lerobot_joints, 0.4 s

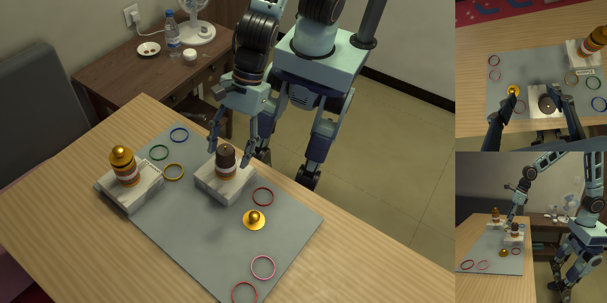R joints 7 18 10 110 -8 30 7, 575 14 203, 38 0 -93, 2 -100 0, 76. Torso joints 425. Base. Camera 1002 274 830, -53 -33 -78, -53 85 0
{"j1.pos": 6.8, "j2.pos": 18.2, "j3.pos": 10.0, "j4.pos": 110.4, "j5.pos": -7.5, "j6.pos": 29.7, "j7.pos": 6.7, "grip.pos": 55, "t1.pos": 425.4, "forward.pos": 0.0, "left.pos": 0.0, "turn_left.pos": 0.0}

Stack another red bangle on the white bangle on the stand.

{"j1.pos": 0.0, "j2.pos": 30.8, "j3.pos": 9.9, "j4.pos": 95.8, "j5.pos": -11.0, "j6.pos": 30.8, "j7.pos": 9.3, "grip.pos": 55, "t1.pos": 425.4, "forward.pos": 0.0, "left.pos": 0.0, "turn_left.pos": 0.0}
